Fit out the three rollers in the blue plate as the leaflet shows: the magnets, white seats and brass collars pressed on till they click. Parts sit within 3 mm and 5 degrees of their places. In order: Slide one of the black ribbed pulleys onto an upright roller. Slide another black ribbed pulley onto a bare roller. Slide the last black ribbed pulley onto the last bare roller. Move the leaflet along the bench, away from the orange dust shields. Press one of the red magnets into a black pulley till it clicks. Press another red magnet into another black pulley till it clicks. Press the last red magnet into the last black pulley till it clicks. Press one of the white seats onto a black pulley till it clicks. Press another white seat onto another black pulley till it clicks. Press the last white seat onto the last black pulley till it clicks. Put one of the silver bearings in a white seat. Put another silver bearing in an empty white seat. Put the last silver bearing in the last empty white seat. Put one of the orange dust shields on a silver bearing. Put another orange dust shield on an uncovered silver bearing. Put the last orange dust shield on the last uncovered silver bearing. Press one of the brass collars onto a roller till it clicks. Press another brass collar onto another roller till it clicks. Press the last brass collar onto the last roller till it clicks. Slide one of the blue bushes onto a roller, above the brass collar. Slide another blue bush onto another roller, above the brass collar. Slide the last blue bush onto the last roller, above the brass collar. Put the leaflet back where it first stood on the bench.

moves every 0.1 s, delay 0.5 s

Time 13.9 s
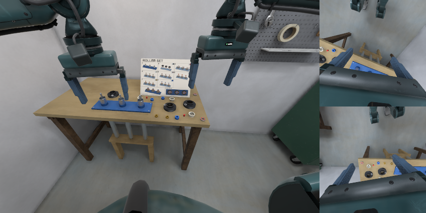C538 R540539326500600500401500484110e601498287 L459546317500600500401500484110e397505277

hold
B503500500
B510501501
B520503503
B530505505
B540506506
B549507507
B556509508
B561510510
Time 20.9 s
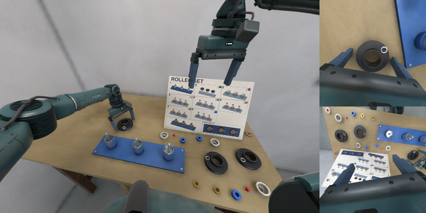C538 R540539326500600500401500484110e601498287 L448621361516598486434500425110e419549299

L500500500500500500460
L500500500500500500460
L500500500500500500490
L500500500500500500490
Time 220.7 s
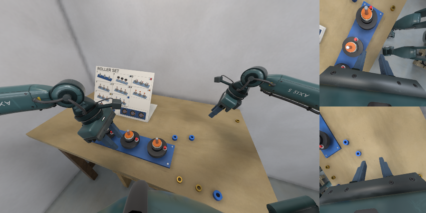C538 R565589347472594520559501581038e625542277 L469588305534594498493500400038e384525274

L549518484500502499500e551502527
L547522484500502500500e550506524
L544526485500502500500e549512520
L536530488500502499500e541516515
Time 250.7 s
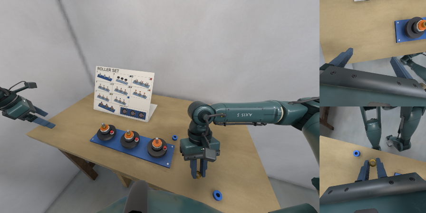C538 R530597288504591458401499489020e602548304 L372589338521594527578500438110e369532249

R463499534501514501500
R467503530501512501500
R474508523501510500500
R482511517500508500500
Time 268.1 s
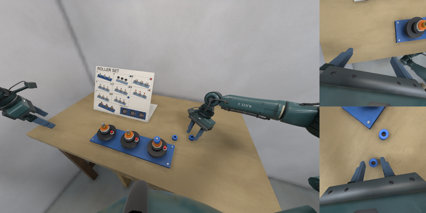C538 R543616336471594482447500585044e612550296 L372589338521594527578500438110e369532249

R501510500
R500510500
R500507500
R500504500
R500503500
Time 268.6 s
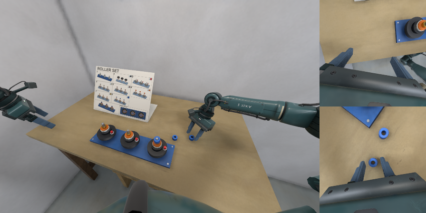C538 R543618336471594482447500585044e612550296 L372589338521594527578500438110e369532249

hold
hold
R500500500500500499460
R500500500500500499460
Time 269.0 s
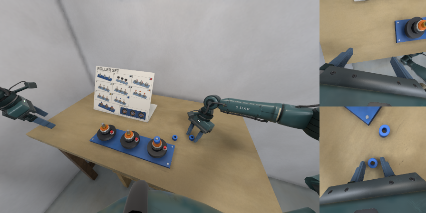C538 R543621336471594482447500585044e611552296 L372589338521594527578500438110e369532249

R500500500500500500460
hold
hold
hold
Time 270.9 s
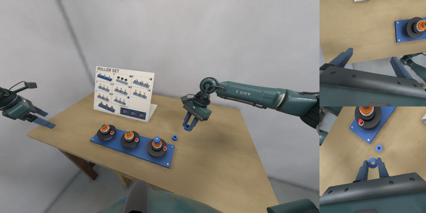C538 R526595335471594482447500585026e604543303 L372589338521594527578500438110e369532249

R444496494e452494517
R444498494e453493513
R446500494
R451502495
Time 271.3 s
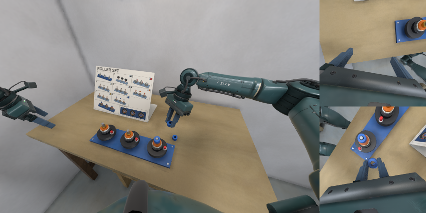C538 R507590333472594482447500585026e588540313 L372589338521594527578500438110e369532249

R458505496
R467507497
R476509498
R486510499
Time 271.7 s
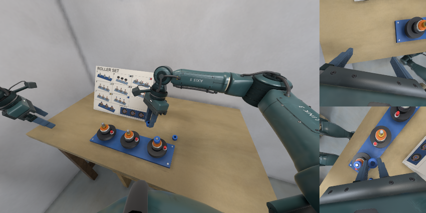C538 R481588331472594482447501585026e567538319 L372589338521594527578500438110e369532249

R494509500
hold
hold
hold
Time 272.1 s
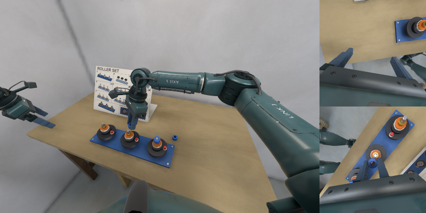C538 R467590329472594482447500585026e553540320 L372589338521594527578500438110e369532249

hold
R500501500
R500502500
R500503500
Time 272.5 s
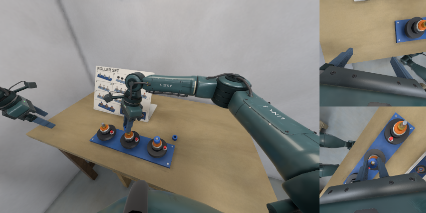C538 R464593329472594482447500585026e552541320 L372589338521594527578500438110e369532249

R500503500
R500504500
R500506500
R500507500
R500507500
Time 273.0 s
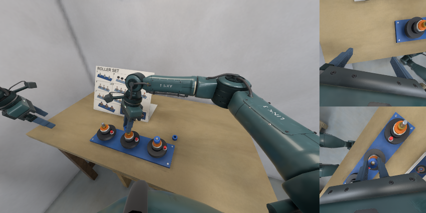C538 R464594329472594482447500585026e552541320 L372589338521594527578500438110e369532249

R500507500
R500507500
R500506500
R500504500
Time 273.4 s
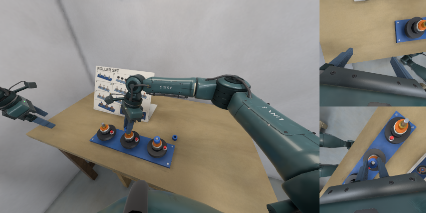C538 R464596329472594482447500585026e552542320 L372589338521594527578500438110e369532249

R500502500500500500514
hold
hold
hold
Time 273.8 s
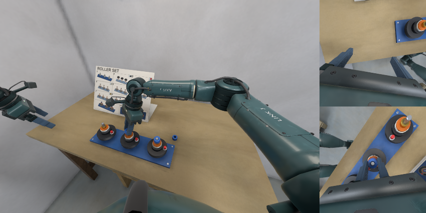C538 R464599329472594482447500585026e552544320 L372589338521594527578500438110e369532249

hold
hold
R500494500
R503488501
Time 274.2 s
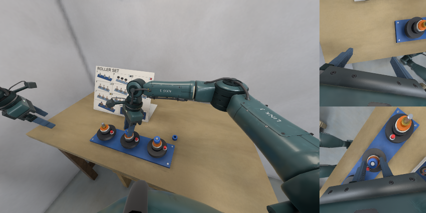C538 R464599329472594482447500585040e552544320 L372589338521594527578500438110e369532249

R512484502500499501500
R524484503499498501504
R538489505499497501500
R548496506498496502500
R554502507498495502500
R555504507498495502500
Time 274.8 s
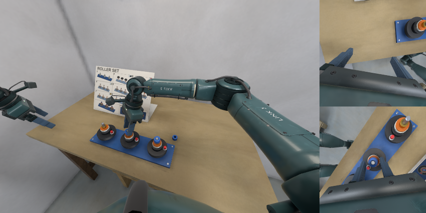C538 R466595330471594482447500585040e554542320 L372589338521594527578500438110e369532249

R555507507498495502500
R554512507498495502500e542505485
R551518507498495502500
R547523507499496501500
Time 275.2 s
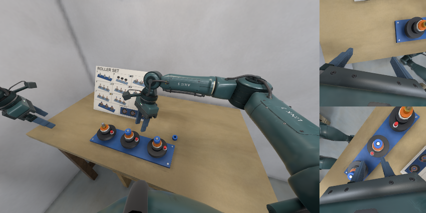C538 R485593332470593479442500582044e571543319 L372589338521594527578500438110e369532249

R538529505499497501500
R528532504499498500500
R517531502499498500500
R509527501
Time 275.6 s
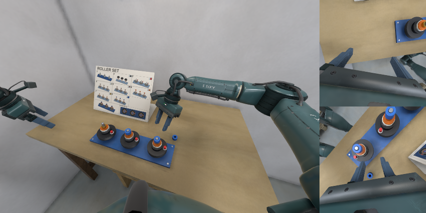C538 R509598335468591474436500577044e589545312 L372588338521594527578500438110e369532249

R504520500
R501512501
R500506501
hold
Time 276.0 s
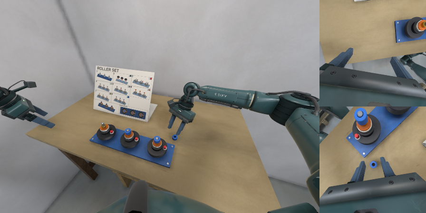C538 R520609336468591472434500575044e597551308 L372588338521594527578500438110e369532249

R500500500
hold
hold
hold
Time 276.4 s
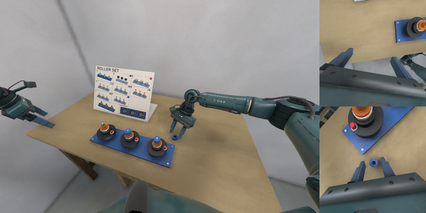C538 R521615336469590471433500574044e596554308 L372588338521594527578500438110e369532249

R500502500
R500505501
R501508501
R501509500
R500509500
R500508500
R500505500
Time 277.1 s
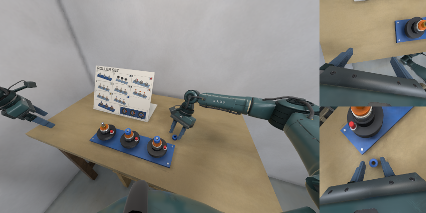C538 R521617336469591471433500574044e596554308 L372588338521594527578500438110e369532249

R500503500
hold
hold
R500500500500500500460
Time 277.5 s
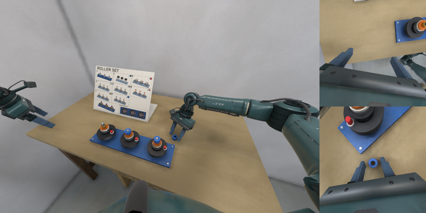C538 R521620336469591471433500574044e596555308 L372588338521594527578500438110e369532249

R500500500500500500460
R500500500500500500460
R500500500500500500466
hold
hold
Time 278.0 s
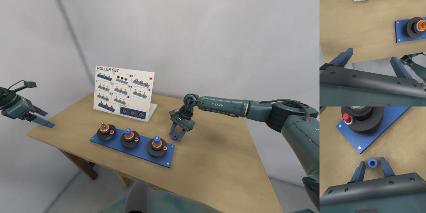C538 R521621336469591471433500574044e596556308 L372588338521594527578500438110e369532249

hold
hold
R500494500
R499486500
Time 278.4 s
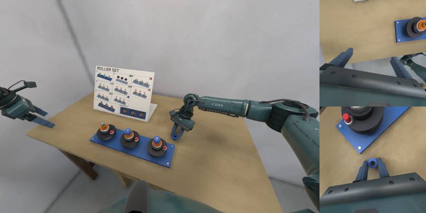C538 R521621336469591471433500574026e596556308 L372588338521594527578500438110e369532249

R495473500501502501500
R490463500500504500500e501481502
R480458501500507500500
R469459501500510500500
R459464501499513500500
R453469502499515500500
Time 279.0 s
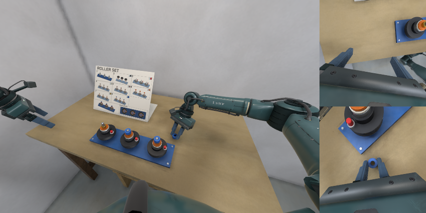C538 R520615336468591472434500575026e596554307 L372588338521594527578500438110e369532249

R449477502500517500500
R447482502500518500500
R446487502500518501500
R445490503500518501500
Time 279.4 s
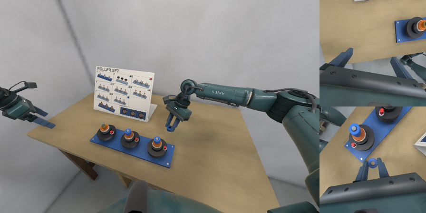C538 R506597337464591477447500585026e591547311 L372589338521594527578500438110e369532249

R445493502500519500500
R445494502500519500500
R444496502500519500500e451489504
R445498503501519500500e451487500
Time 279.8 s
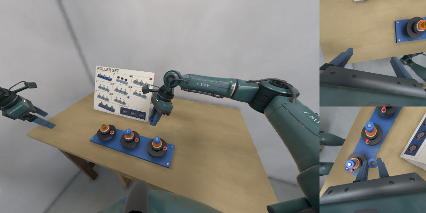C538 R487591338460591486467500595026e577543317 L372589338521594527578500438110e369532249

R445500502501519500500e448492497
R448502502500518500500e450496493
R453502502500516501500
R459506502501514501500
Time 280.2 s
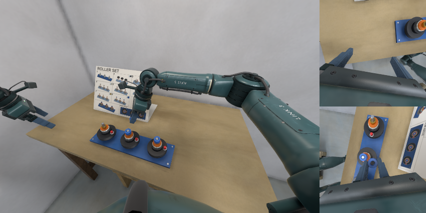C538 R463589339458591497494501600026e558539320 L372589338521594527578500438110e369532249

R468507502501511500500
R477509502500508500500
R487509502500505500500
R495508501
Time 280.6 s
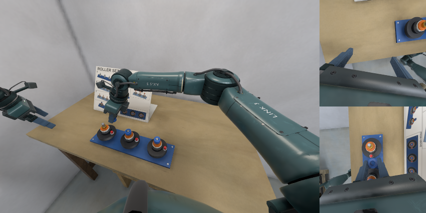C538 R442588340459591508519500598026e537536318 L372589338521594527578500438110e369532249

R499505500
hold
hold
hold
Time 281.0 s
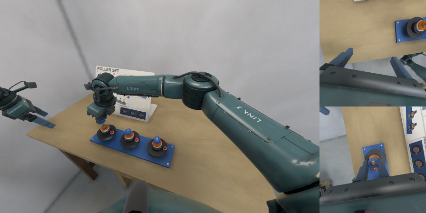C538 R431592341460591513531500595026e525538314 L372589338521594527578500438110e369532249

R501501501
R501501502
R501502502
R500502501
R500503500
R500504500
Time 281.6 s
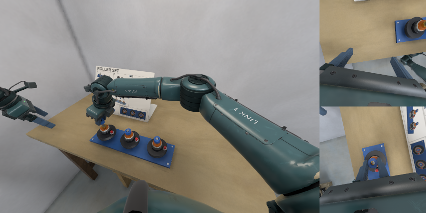C538 R431593341460591513531500595026e525538314 L372589338521594527578500438110e369532249

R500505500
R500506500
R500508500
R500508500
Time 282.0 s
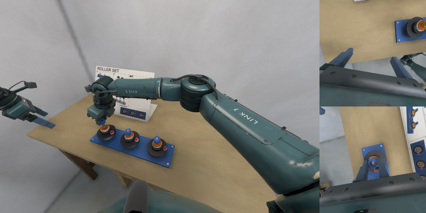C538 R431594342460591513531500595026e525539314 L372589338521594527578500438110e369532249

R500507500
R500506500
R500504500
R500502500500500500514
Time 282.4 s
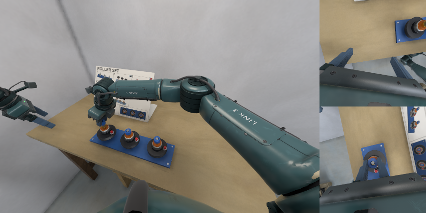C538 R431596342460591513531500595026e525540314 L372589338521594527578500438110e369532249

hold
hold
hold
hold
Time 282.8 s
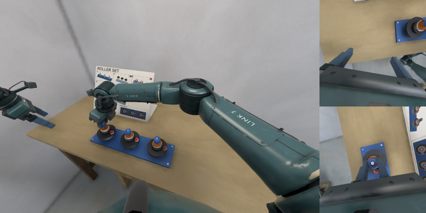C538 R431599342460591513531500595026e525541314 L372589338521594527578500438110e369532249

hold
hold
hold
R500494500
R501487500
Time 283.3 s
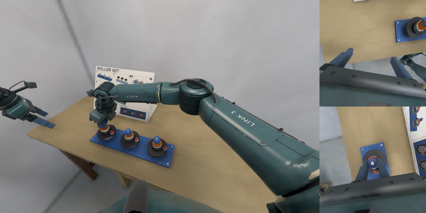C538 R431599342460591514531500595035e525542314 L372589338521594527578500438110e369532249

R507476501500500502500
R516469501499500505496
R529467504498500510500
R539470505497500513500
R545476508497501515500
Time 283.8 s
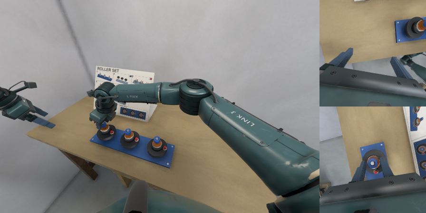C538 R431598341460591513531500595040e525540314 L372589338521594527578500438110e369532249

R547481511497502517500
R547487514496502518500
R546490518496502518500
R543493521496502518500
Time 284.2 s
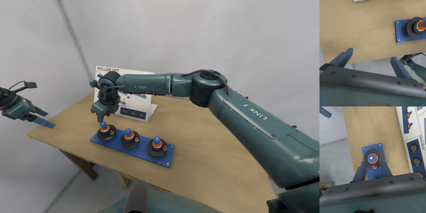C538 R440585342451586512531504595036e543536319 L372589338521594527578500438110e369532249

R541494524496503518500
R539496527496504517500
R537497530496505517500
R534499534496505517500
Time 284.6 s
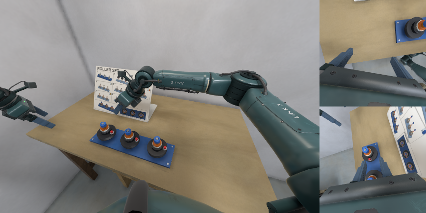C538 R459578347432573510531516594036e570543319 L372589338521594527578500438110e369532249

R533500537496505517500
R530501539496506517500
R527502540496506516500
R522503538497506514500
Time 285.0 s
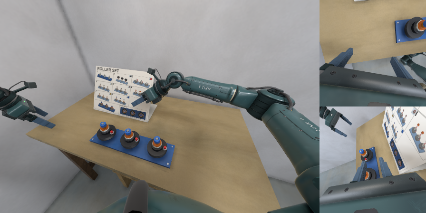C538 R476576357416554511530528591036e587554312 L372589338521594527578500438110e369532249

R517505535497506513500
R513507529498505510500
R509508522498504507500
R505508513499502504500
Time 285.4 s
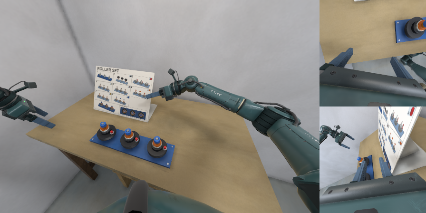C538 R490576374406530515528542586036e589566308 L372589338521594527578500438110e369532249

R502507507
hold
R500501501500501500500
hold
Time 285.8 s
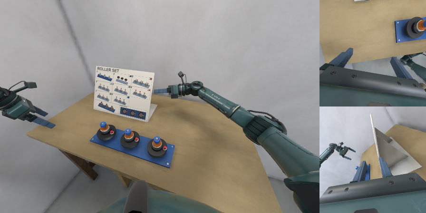C538 R496578385404518521527548583036e584572308 L372589338521594527578500438110e369532249

hold
R495501501
R489502503
R480503504
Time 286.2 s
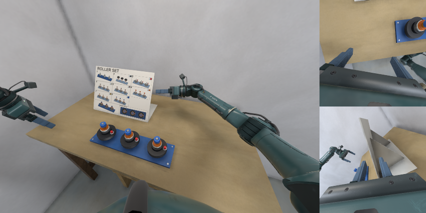C538 R497580388404515521526550583036e582574308 L372589338521594527578500438110e369532249

R474504505
R472504506
R474504506
R479503504
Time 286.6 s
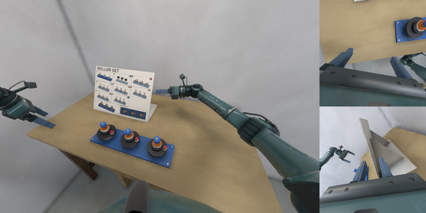C538 R496580388404515522527550582036e580574309 L372589338521594527578500438110e369532249

R485502503
R492501502
R496501501
hold
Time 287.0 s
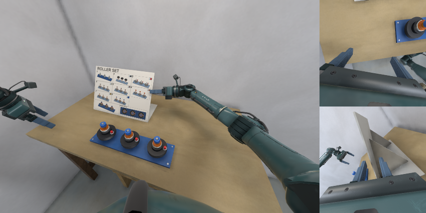C538 R484582391404515522527550582036e571573312 L372589338521594527578500438110e369532249

R499500500
R500500500500500500464
hold
hold
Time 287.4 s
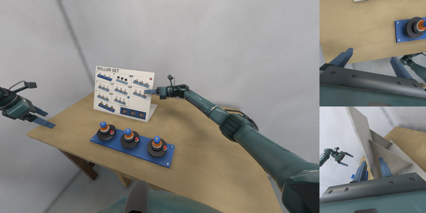C538 R480582392404515522527550582036e567573313 L372589338521594527578500438110e369532249

hold
hold
hold
hold
